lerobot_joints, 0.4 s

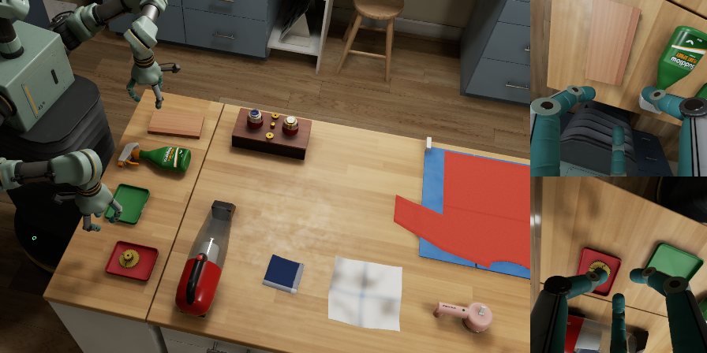R joints 123 44 -113 73 -110 120 75, 549 -355 146, 1 0 -100, 0 100 0, 33, tips 0 -25 146, 22 12 146, -21 12 146. L joints 122 25 -96 97 -99 116 3, 450 89 170, 0 0 -100, 87 -50 0, 67, tips 0 42 146, 36 -21 146, -36 -21 146. Torso joints 266. Base. Camera 1230 -931 1439, -21 56 -80, 92 39 3
{"right_j1.pos": 123.1, "right_j2.pos": 43.5, "right_j3.pos": -113.0, "right_j4.pos": 72.8, "right_j5.pos": -109.5, "right_j6.pos": 120.2, "right_j7.pos": 74.6, "right_grip.pos": 24, "right_thumb_x.pos": 0.0, "right_thumb_y.pos": -24.5, "right_thumb_z.pos": 146.1, "right_index_x.pos": 21.8, "right_index_y.pos": 12.5, "right_index_z.pos": 146.5, "right_middle_x.pos": -21.4, "right_middle_y.pos": 12.2, "right_middle_z.pos": 146.4, "left_j1.pos": 122.3, "left_j2.pos": 24.8, "left_j3.pos": -96.1, "left_j4.pos": 96.5, "left_j5.pos": -98.9, "left_j6.pos": 115.9, "left_j7.pos": 2.7, "left_grip.pos": 47, "left_thumb_x.pos": 0.0, "left_thumb_y.pos": 41.6, "left_thumb_z.pos": 146.3, "left_index_x.pos": 35.9, "left_index_y.pos": -21.0, "left_index_z.pos": 146.4, "left_middle_x.pos": -36.1, "left_middle_y.pos": -21.3, "left_middle_z.pos": 146.0, "t1.pos": 265.9, "forward.pos": 0.0, "left.pos": 0.0, "turn_left.pos": 0.0}

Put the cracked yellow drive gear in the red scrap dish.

{"right_j1.pos": 123.6, "right_j2.pos": 44.4, "right_j3.pos": -112.8, "right_j4.pos": 74.8, "right_j5.pos": -109.4, "right_j6.pos": 120.6, "right_j7.pos": 75.6, "right_grip.pos": 24, "right_thumb_x.pos": 0.0, "right_thumb_y.pos": -25.4, "right_thumb_z.pos": 146.0, "right_index_x.pos": 21.4, "right_index_y.pos": 12.8, "right_index_z.pos": 146.4, "right_middle_x.pos": -21.8, "right_middle_y.pos": 12.0, "right_middle_z.pos": 146.3, "left_j1.pos": 122.3, "left_j2.pos": 24.8, "left_j3.pos": -96.1, "left_j4.pos": 96.5, "left_j5.pos": -98.9, "left_j6.pos": 115.9, "left_j7.pos": 2.7, "left_grip.pos": 47, "left_thumb_x.pos": 0.0, "left_thumb_y.pos": 41.3, "left_thumb_z.pos": 146.3, "left_index_x.pos": 35.9, "left_index_y.pos": -20.8, "left_index_z.pos": 146.5, "left_middle_x.pos": -36.5, "left_middle_y.pos": -21.4, "left_middle_z.pos": 146.1, "t1.pos": 265.9, "forward.pos": 0.0, "left.pos": 0.2, "turn_left.pos": 0.0}
